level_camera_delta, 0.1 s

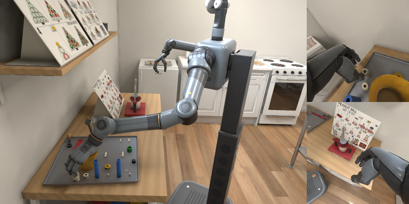R 78 466 1708, 21 94 -27, -98 21 -4, 40, tips 17 18 124, 26 75 125, 6 75 124, -15 75 121. L -313 643 766, -29 94 17, 52 0 86, 41, tips 17 -18 124, 26 -76 124, 6 -76 125, -15 -77 121. Base. Camera 739, 1 40 92, 100 -3 0

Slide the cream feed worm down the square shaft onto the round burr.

R500500500500500500499t500500500i500500500m500500500r500500500 L501511502500500500499t500500500i500501500m500500500r500500500 B500500500
